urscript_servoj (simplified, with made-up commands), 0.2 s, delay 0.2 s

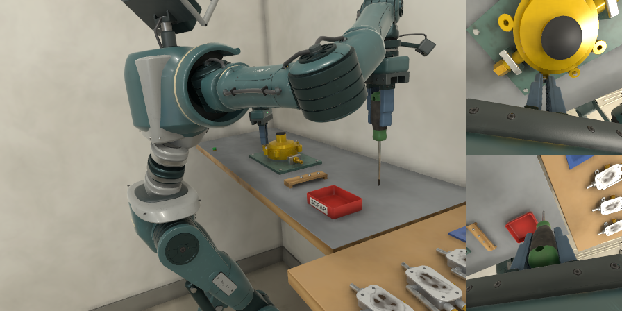R joints 109 90 -87 118 -79 111 -131, 319 -418 229, -2 -1 -100, -32 -95 2, 32. L joints 88 42 -97 120 85 -83 28, 373 130 76, 0 -1 -100, -77 -63 1, 8. Torso joints 403. Base. Camera -234 -866 380, 41 87 -29, 88 -45 -11
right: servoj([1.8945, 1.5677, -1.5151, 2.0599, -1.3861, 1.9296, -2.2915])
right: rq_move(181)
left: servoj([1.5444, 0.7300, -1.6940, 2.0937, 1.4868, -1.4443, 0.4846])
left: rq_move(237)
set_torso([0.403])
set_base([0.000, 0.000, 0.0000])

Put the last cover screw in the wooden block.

right: rq_move(255)
left: servoj([1.5654, 0.7292, -1.6739, 2.0984, 1.5172, -1.4660, 0.4825])
left: rq_move(255)
